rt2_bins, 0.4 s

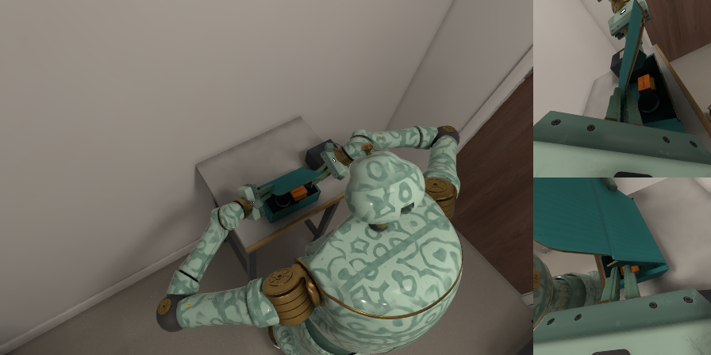R 407 -104 108, 13 70 -70, 98 -18 0, 9. L 441 63 133, 20 -94 -29, -69 7 -72, 7. Base. Camera 2 383 1076, 44 -30 -85, -53 -85 3

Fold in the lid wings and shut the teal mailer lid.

0 128 120 130 128 128 128 141 128 128 128 128 128 128 241 128 128 128
